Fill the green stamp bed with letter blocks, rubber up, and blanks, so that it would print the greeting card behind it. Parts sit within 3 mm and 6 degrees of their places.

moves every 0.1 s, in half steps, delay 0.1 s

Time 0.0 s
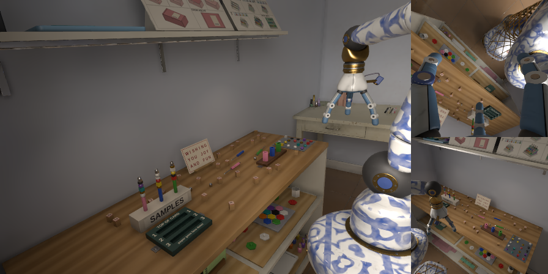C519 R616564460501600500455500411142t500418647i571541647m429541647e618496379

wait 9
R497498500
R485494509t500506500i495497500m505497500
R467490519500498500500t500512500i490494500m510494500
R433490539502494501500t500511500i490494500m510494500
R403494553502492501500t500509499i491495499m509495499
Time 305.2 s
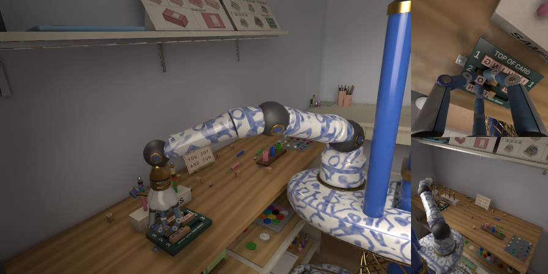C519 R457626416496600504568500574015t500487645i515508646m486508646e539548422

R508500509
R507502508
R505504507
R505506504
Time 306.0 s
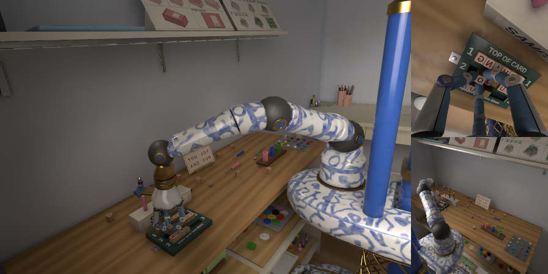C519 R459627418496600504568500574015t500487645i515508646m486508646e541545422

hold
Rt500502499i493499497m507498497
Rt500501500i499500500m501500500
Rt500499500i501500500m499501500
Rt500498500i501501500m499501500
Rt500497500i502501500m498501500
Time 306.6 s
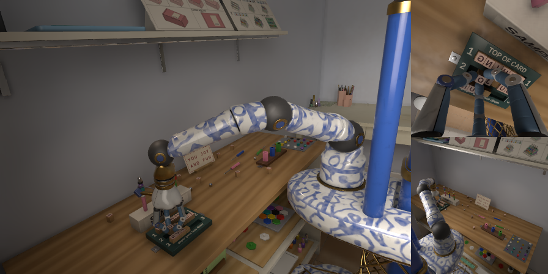C519 R459627418496600504568500574018t500486645i517508647m484508647e541545422

Rt500497500i502502500
Rt500497500m498501500
hold
hold
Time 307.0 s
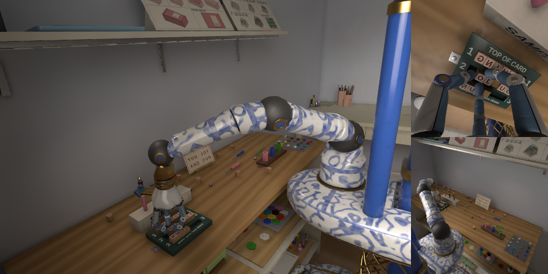C519 R459627418496600504568500574023t500482645i518510647m483509646e541545422

hold
R500496500
R500490500m498501500
R500484500t500499500
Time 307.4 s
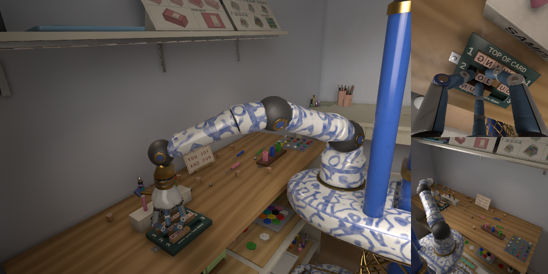C519 R459626418496600504568500574024t500482645i519510647m482510647e541545422

R502478501t500498501m499501500
R500474503t500496501i502501500m498502500
R502474504500496500500t500496501
R513468518501484498500
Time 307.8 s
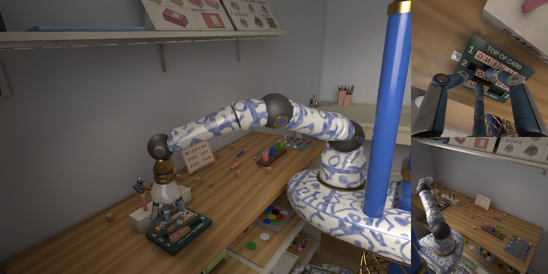C519 R459622419495600504567500574029t500478646i520511647m480511646e542542422

R533452542503464500500i501501500e532440508
R549446573503446500500t500499500e546416519
R559458596504436501500
R561474613504432501500
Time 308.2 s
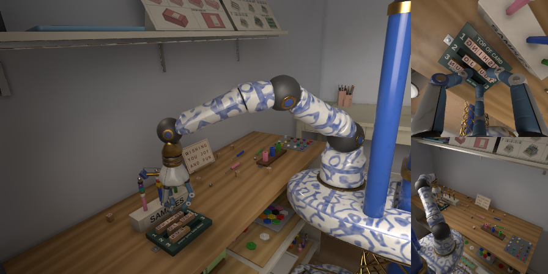C519 R468612432494600504538499593031t500477646i521512647m480512647e550527427

R559482622506430499500
R552486627507428501500
R546492627506428502500
R541496628504428501500
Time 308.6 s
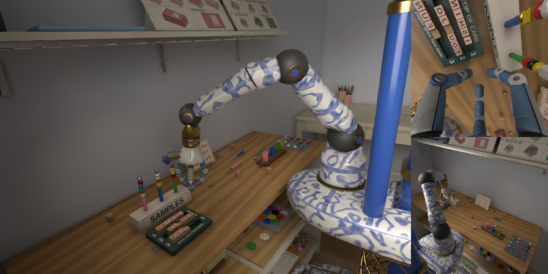C519 R479610457490599503487496599031t500477646i521512647m480512647e558514441

R535498628504428501500
R531500630505428504500
R527502632502428504500
R521506633502430504500
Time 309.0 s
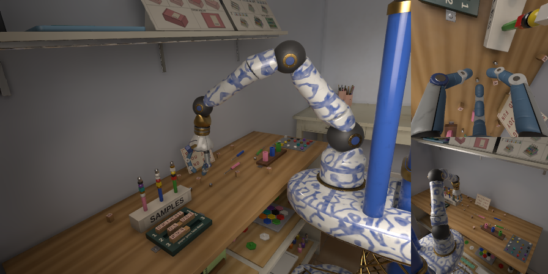C519 R486609484487599499440493580031t500477646i521512647m480512647e561510458

R514512629503430503500
R510514608503440503500
R505514576502458504500
R503510541500476503500
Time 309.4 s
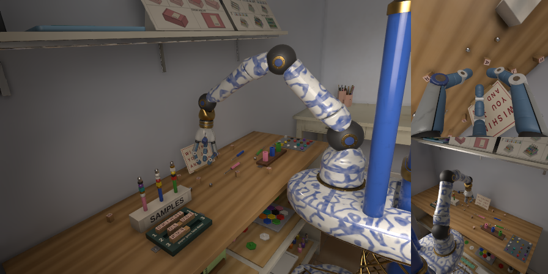C519 R489612506487599495413491549031t500477646i521512647m480512647e560513472

R502504517
hold
hold
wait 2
B500496500
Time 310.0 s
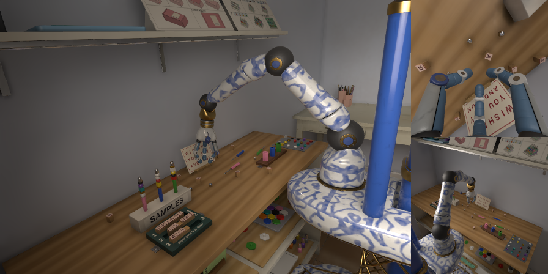C519 R489613509486599494411490545031t500477646i521512647m480512647e559514474

B500485500
B500471501
B500461501
B500460501
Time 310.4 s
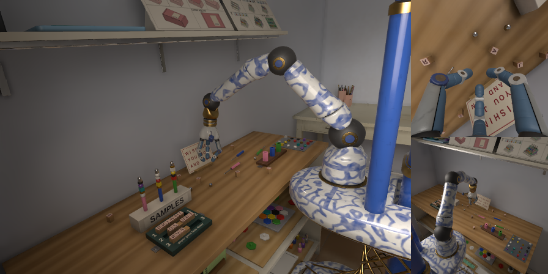C519 R495613516486599494411490545031t500477646i521512647m480512647e566514481

B500468500
B500482500
hold
hold
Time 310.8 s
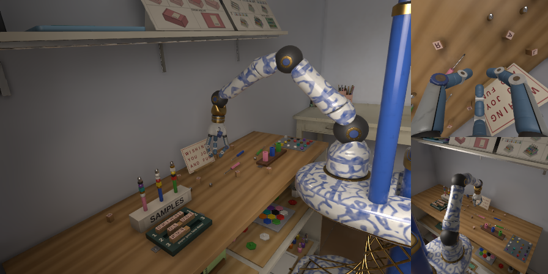C519 R501613523486599494411490545031t500477646i521512647m480512647e572514488

hold
B500504500
B500510500
B500510500
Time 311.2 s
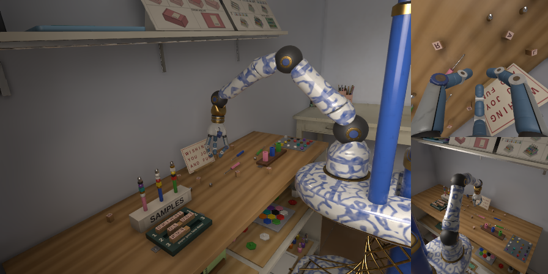C519 R500613522486599494411490545031t500477646i521512647m480512647e571514487

hold
hold
hold
hold
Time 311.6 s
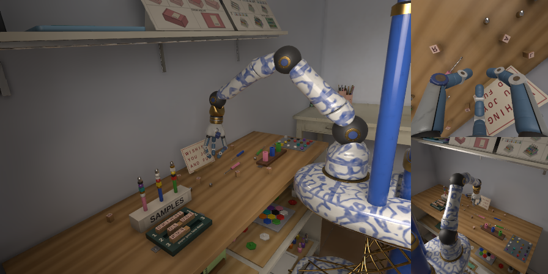C519 R499613520486599494411490545031t500477646i521512647m480512647e570514486

hold
hold
hold
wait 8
B500502500
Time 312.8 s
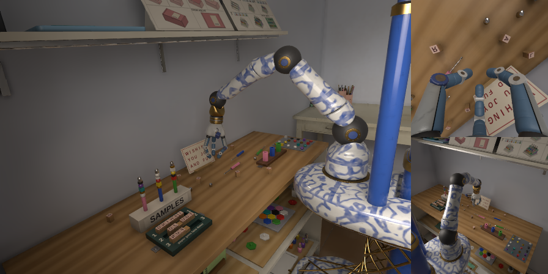C519 R499613521486599494411490545031t500477646i521512647m480512647e570514486

B500505500
B500506500
B500505500
R502494501500498500500 B500498500
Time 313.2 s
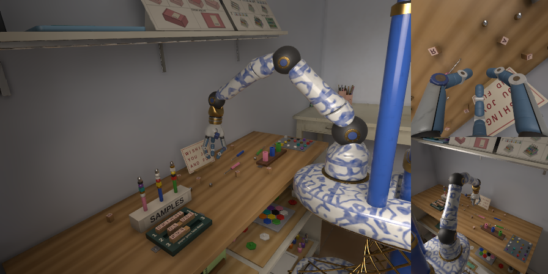C519 R498613519486599494411490545031t500477646i521512647m480512647e569514484

R500478503500492500500
R502454510499482502500
R504426521500470503500
R506414541500460503500
